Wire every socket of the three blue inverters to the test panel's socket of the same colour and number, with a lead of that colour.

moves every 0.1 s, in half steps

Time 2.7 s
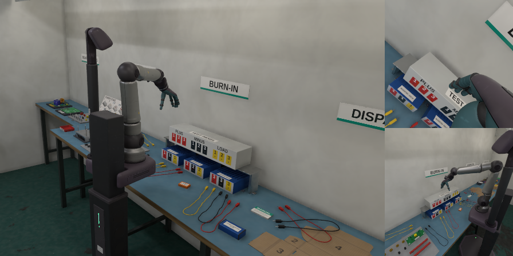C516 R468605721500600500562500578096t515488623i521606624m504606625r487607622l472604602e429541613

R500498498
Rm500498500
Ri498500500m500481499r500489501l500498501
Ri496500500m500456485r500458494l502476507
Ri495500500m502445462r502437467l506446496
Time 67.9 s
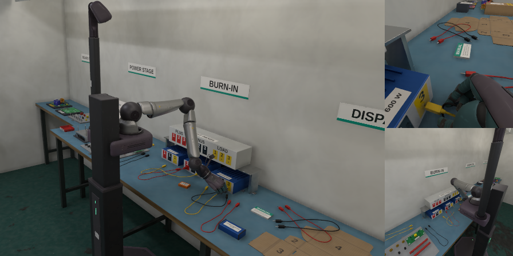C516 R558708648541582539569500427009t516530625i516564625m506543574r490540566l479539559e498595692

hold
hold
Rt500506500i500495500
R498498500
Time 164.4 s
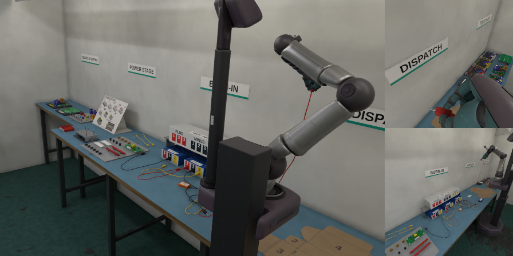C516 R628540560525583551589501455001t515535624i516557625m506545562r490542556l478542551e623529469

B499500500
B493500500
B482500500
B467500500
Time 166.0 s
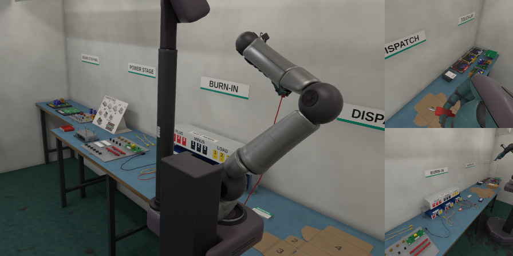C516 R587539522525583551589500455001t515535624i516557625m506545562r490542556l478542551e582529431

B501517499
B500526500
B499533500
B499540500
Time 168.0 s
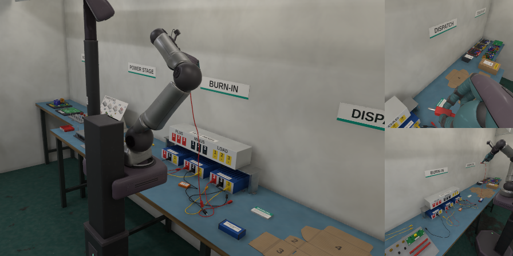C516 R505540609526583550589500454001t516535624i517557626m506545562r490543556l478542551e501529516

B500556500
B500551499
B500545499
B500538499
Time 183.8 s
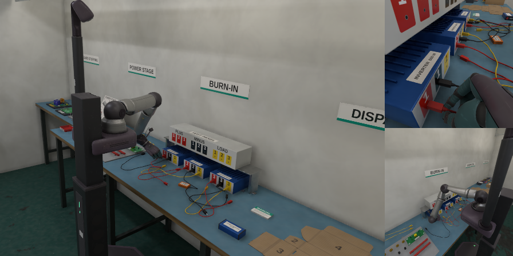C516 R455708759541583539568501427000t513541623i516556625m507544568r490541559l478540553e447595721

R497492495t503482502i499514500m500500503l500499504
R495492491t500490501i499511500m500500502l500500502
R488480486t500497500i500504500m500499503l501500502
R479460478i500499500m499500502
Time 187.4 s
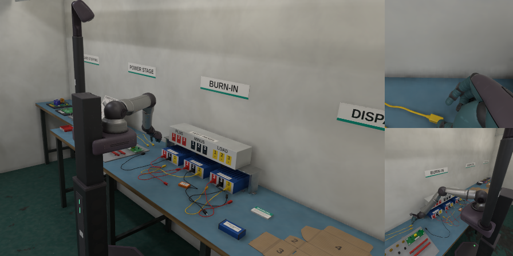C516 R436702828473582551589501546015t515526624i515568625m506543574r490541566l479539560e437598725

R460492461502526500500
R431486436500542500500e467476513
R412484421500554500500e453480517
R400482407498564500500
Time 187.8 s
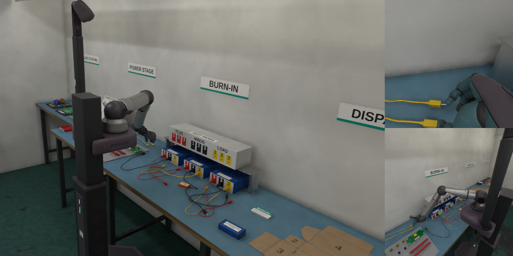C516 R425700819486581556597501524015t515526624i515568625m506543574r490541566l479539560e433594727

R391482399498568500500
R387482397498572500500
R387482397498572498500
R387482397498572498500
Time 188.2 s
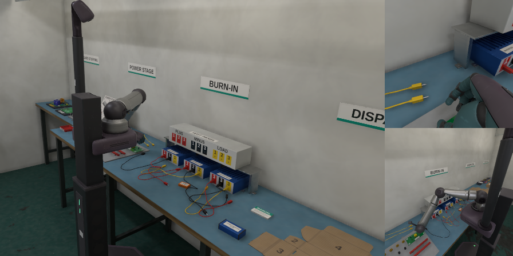C516 R408697803509581557599501484015t515526624i515568625m506543574r490541566l479539560e420593730

R387482397498572500500
R391484399498570500500
R396484404498566500500
R406486416498560500500
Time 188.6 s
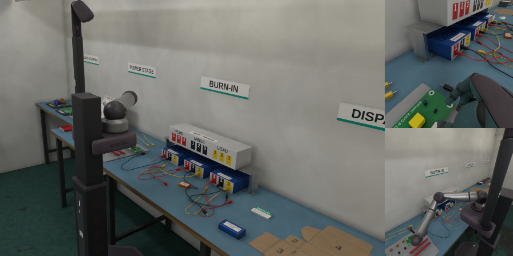C516 R391694787530582549585500448015t515526624i515568625m506543574r490541566l479539560e406597732

R419486428500552500500
R436490443500542500500
R453492454500532500500
R472494471500520500500
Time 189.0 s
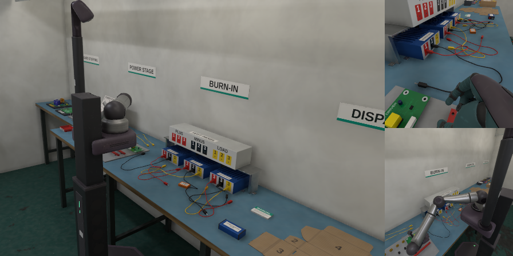C516 R381692777541581541571500429015t515526624i515568625m506543574r490541566l479539560e397602731

R486496484
hold
hold
hold
B497502500
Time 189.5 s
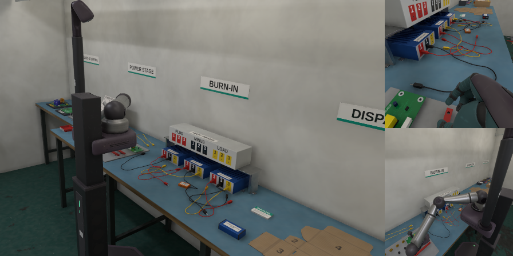C516 R380692776542581540569500427015t515526624i515568625m506543574r490541566l479539560e396602731

B487507500
B473516500
R493498495500500500500 B460524500
R492498497 B452529500
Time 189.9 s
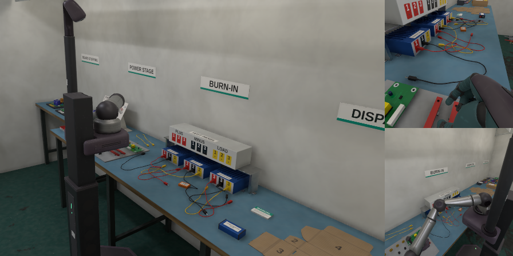C516 R367692773542582540569500427015t515526624i515568625m506543574r490541566l479539560e385602729

B450530500
B454528500
B462523500
B473516500
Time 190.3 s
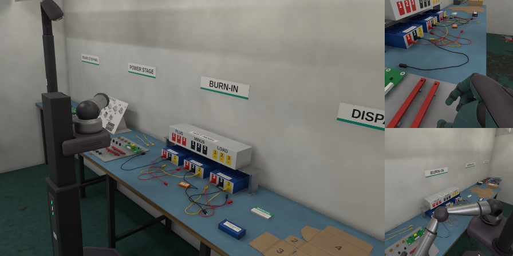C516 R345692769542582540569500427015t515526624i515568625m506543574r490541566l479539560e363602725

B487508500
B497503500
B501505500
B501512500
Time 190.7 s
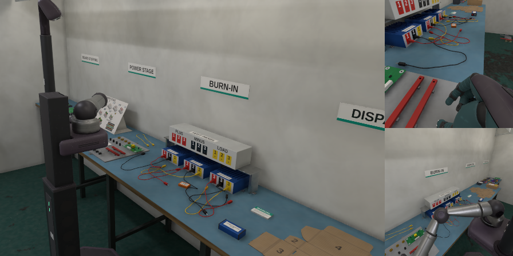C516 R344692770542582540569501427015t515526624i515568625m506543574r490541566l479539560e359602724

B500519500
B499525501
B498531501
B499536501
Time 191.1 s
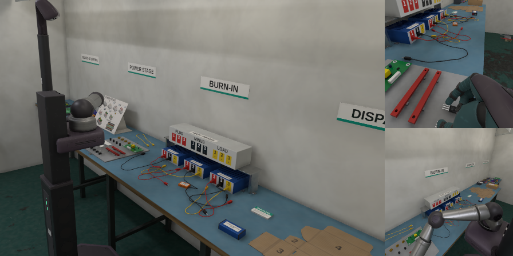C516 R335692778542582540569500428015t515526624i515568625m506543574r490541566l479539560e352603731

B499540500
B499545500
B498549500
B499553501
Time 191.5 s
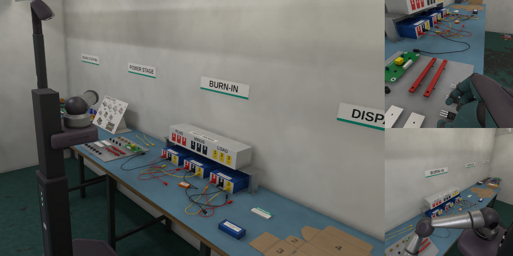C516 R322692792542582540569500428015t515526624i515568625m506543574r490541566l479539560e339602745

B499556501
B499559501
B498561501
B498563501
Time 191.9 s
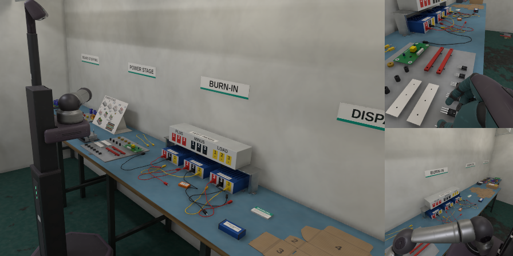C516 R304692810541582540569500428015t515526624i515568625m506543574r490541566l479539560e322602762

B498565501
B498566501
B498566501
B499565501
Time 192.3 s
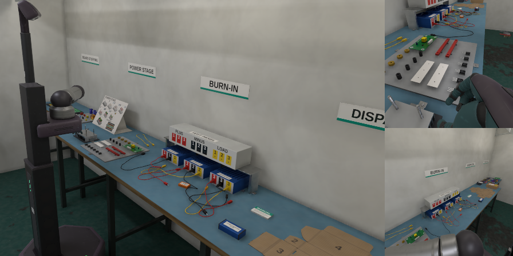C516 R285692829541582540569500428015t515526624i515568625m506543574r490541566l479539560e303602781

B499565501
R501498496 B499564501
B498562501
B498559501
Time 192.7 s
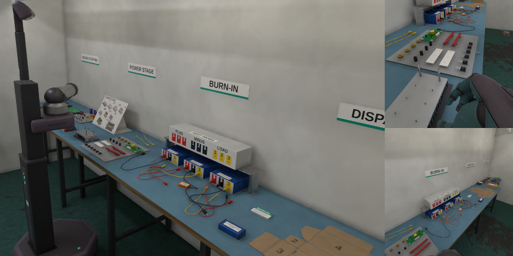C516 R266692848541582540570500428015t515526624i515568625m506543574r490541566l479539560e285602801

B498556501
B499553501
B499550501
B499546500
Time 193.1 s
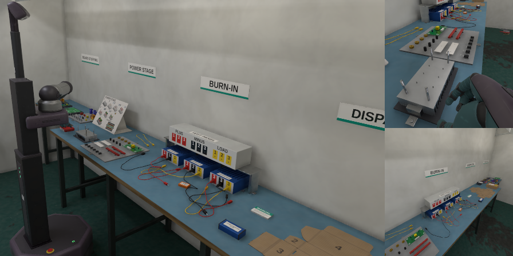C516 R250692863541582540570500428015t515526624i515568625m506543574r490541566l479539560e269602817

B499541500
B499536500
B499530501
B499525501
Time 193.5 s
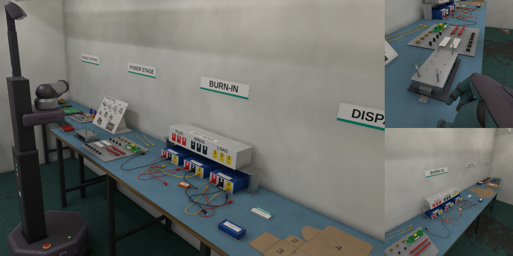C516 R240692874541582540570500428015t515526624i515568625m506543574r490541566l479539560e258602828

B500520501
B500514500
B500508500
B502503500
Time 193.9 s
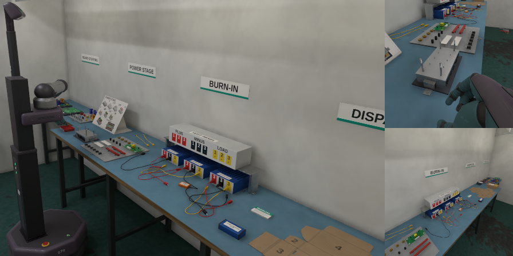C516 R237692877541582540570500428015t515526624i515568625m506543574r490541566l479539560e253602832

B510501500
B523500499
B538501499
B549501500
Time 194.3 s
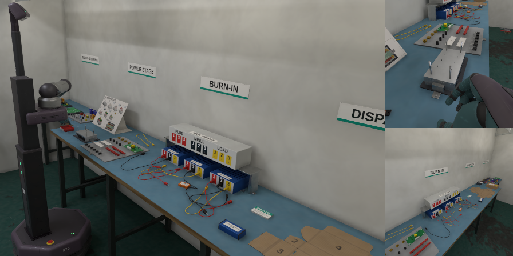C516 R244692884541581541570500428015t515526624i515568625m506543574r490541566l479539560e259602838

B557502500
B562501500
B563501499
B560501499
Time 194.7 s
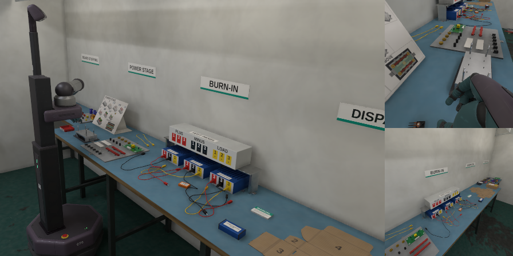C516 R263692903541582540570500428015t515526624i515568625m506543574r490541566l479539560e277602855

B554502499
B545501500
B533501500
B519500500
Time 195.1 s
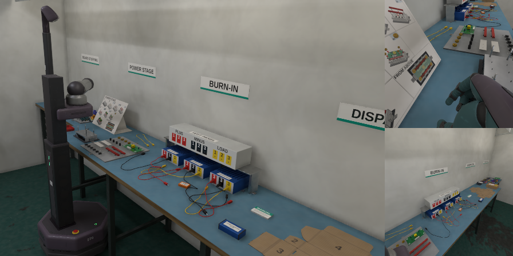C516 R276692915541582540570500428015t515526624i515568625m506543574r490541566l479539560e291602869

hold
hold
hold
hold
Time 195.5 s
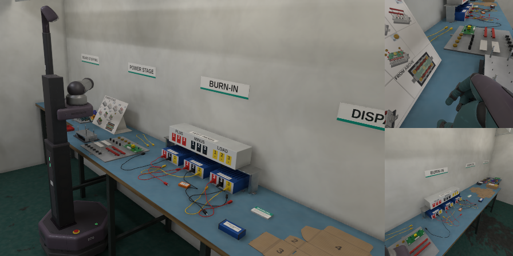C516 R275692915541582541570500428015t515526624i515568625m506543574r490541566l479539560e292602870

hold
hold
hold
hold
R514484490500504500500
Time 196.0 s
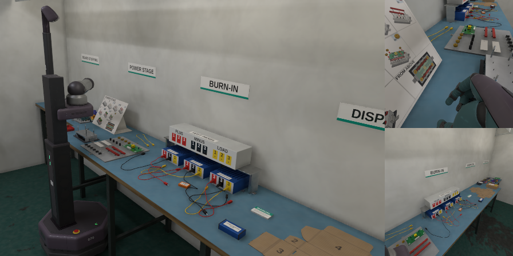C516 R276692915541582540570500428015t515526624i515568625m506543574r490541566l479539560e292602870

R531472481500508498500
R562468468502516498500
R585474453502522498500
R606484444503528496500
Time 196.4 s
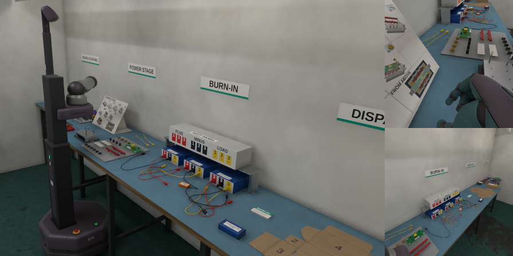C516 R284688911545581538564500424015t515526624i515568625m506543574r490541566l479539560e301598871

R615490440503530496500
R620496436503532496500
R620496436503532496500
R620498434501532496500
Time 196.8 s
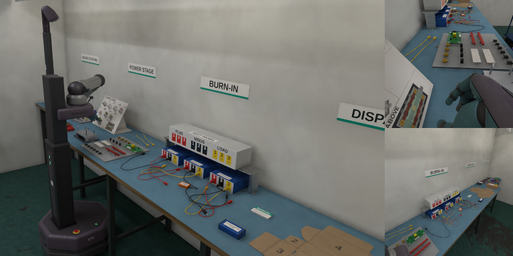C516 R304687901552580531550501414015t515526624i515568625m506543574r490541566l479539560e317593869

R622496435501532496500
R622496437501532496500
R622496437501532496500
R620498436501532496500
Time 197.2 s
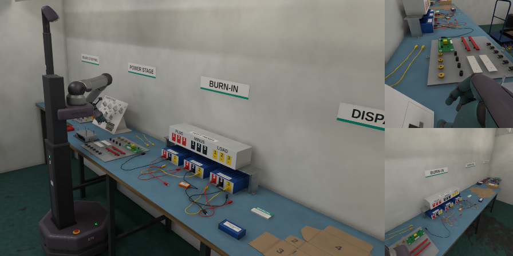C516 R324687890558578521534500406015t515526624i515568625m506543574r490541566l479539560e333589864

R622498437501532496500
R622498437501532496500e587492453
R622498437501532496500
R622496437501532494500
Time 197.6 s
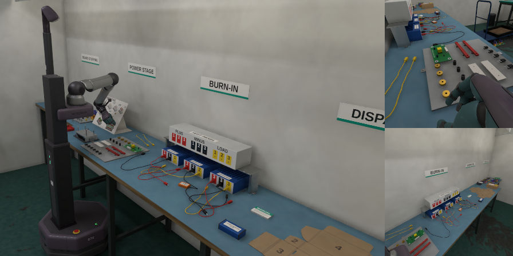C516 R345687880563577510516500401015t515526624i515568625m506543574r490541566l479539560e348587857

R622496437501532494500
R622498437501532496500
R622498437501532496500
R624498437499532496500
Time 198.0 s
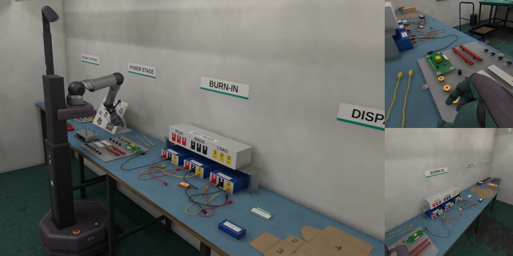C516 R365687869566575499498500400015t515526624i515568625m506543574r490541566l479539560e359585847

R624496437499532496500
R624498437499532496500
R622498437501532496500
R622498435499532496500
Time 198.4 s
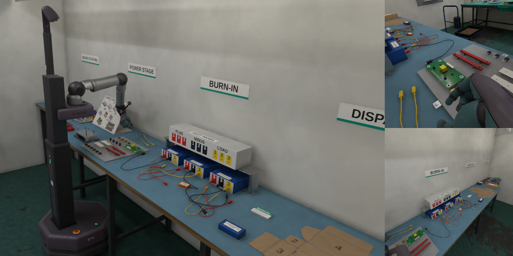C516 R386686859566574486479500402015t515526624i515568625m506543574r490541566l479539560e368584838

R622498437499532496500
R624500437499530496500
R622506437499530496500
R615524440499526496500
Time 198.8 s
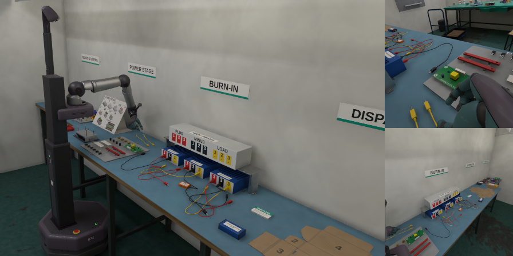C516 R406686848564572474462500407015t515526624i515568625m506543574r490541566l479539560e374586830

R602542446499524496500
R582558457500516498500
R562564466500512498500
R540562476
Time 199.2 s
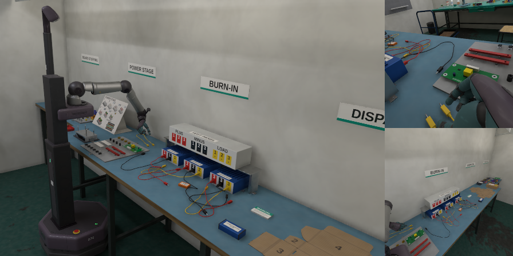C516 R421695840561571466451500413015t515526624i515568625m506543574r490541566l479539560e377597827

R525554484
R512534490
R505518495
hold
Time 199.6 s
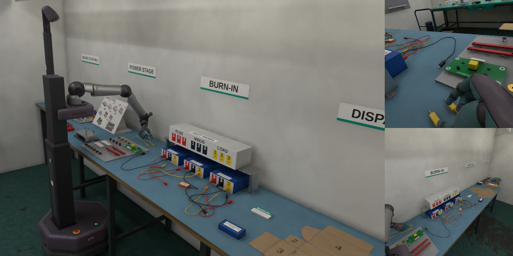C516 R425702838561571465450500413015t515526624i515568625m506543574r490541566l479539560e377604827

hold
hold
R498498500
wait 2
R496498501
hold
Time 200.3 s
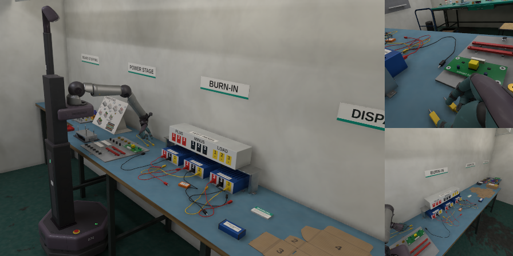C516 R425702838561571465451500413015t515526624i515568625m506543574r490541566l479539560e377605827

hold
hold
hold
R516510490t500503500i500498500
R531522483t501510498i501491498m500500498r500500499l500500499
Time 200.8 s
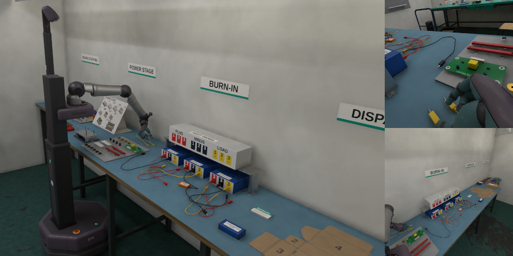C516 R425702838561571465451500413015t515526624i515568625m506543574r490541566l479539560e377605827

R538538478t500504499i500496499m500501500r500499500l501500500
R533546481t501511497i501489497m500500498r500500498l500500498
R520546487t499500500i499500500m500500501r500500501l500499500
R511538494t501507499i501494499m500500498r500500498l500500499
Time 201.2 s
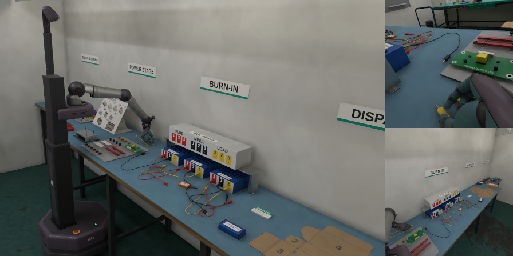C516 R430709835561571465450500413001t516536622i516559623m506543573r490540565l479539558e376613827

R503522496t499492502i499507502m500500502r500500501l500500501
R500512498500500500500t498492502
Rt496490502i498507502
Rt498496501i499503501
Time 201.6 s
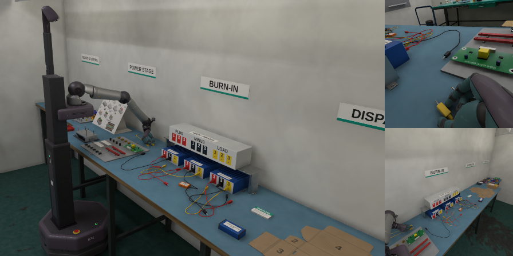C516 R431712835561571465450500413010t516529624i515565625m506543574r490540565l478539559e375617827

hold
Rt498498500
Rt499506500i500495500
R498498498
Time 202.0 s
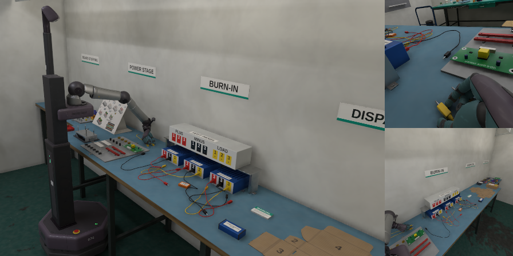C516 R431712835561571465450500413009t516529625i515564626m506543574r490540566l478539559e375617828

R498496498i500494500
Rt499506500i501493500
Rt499502499i500497499
Rt500508498i501492498m500500499
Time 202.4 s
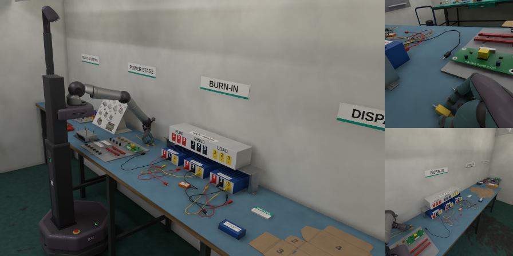C516 R431712835561571465450500413004t515533625i515560626m506543575r490540566l478539559e375617827

R500490498t501515495i502486495m500500497r500500497l501500498
R500476498t501513496i502488496
R500462498t501510497i502490497m500500497l501501497
R498452498m500500497r500500497
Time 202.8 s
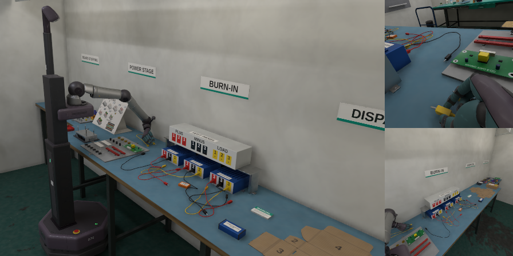C516 R431708835561571465450500413001t514535624i516559626m506544571r490540563l479540557e376614827

R498458498m500500497l500500498
R498472498m500500497r500500497l500500498
hold
Rm500500497r500500497l500501498
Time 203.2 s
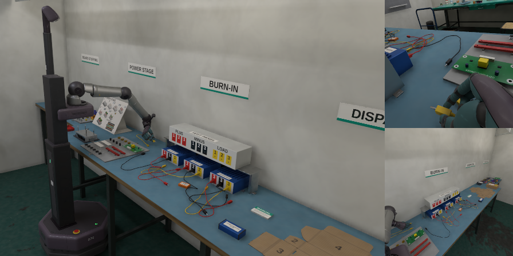C516 R431704835561571465451500413001t514535624i516559626m506544568r491540560l479540554e377608826

hold
Rm500500497r499501498l500501498
hold
hold
Rm500501499r500502499
hold
R498500498
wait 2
R499480480500494500500
